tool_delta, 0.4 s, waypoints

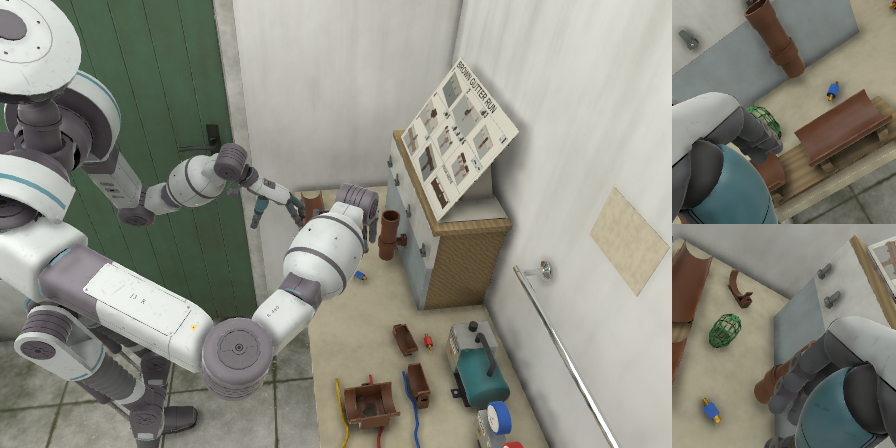R 98 917 958, 14 99 -4, 26 0 97, 21, tips 22 37 153, 33 78 155, 9 79 155. L -169 1010 1139, 0 100 0, -99 0 -13, 119, tips 21 14 152, 30 -130 154, 6 -130 154. Base. Camera 1161, 1 66 75, 100 -2 0

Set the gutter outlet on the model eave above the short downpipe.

R462355541498506483496t500502500i500498500m500497499 L500500500500500500500 B500500500
